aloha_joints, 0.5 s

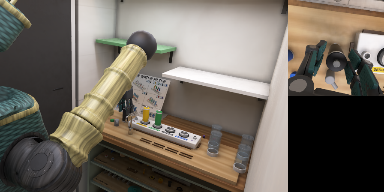R joints 128 6 34 81 -41 -55 56, 869 -17 917, 11 -3 -99, -25 -97 0, 52. Torso joints 522. Base. Camera -314 -626 1479, 87 36 -33, 41 -91 9
[2.242, 0.108, 0.589, 1.421, -0.720, -0.966, 0.983, 0.46, 0.522, 0.000, 0.000, 0.000]

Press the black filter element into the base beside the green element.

[2.242, 0.108, 0.589, 1.420, -0.719, -0.966, 0.982, 0.21, 0.522, 0.000, 0.000, 0.000]
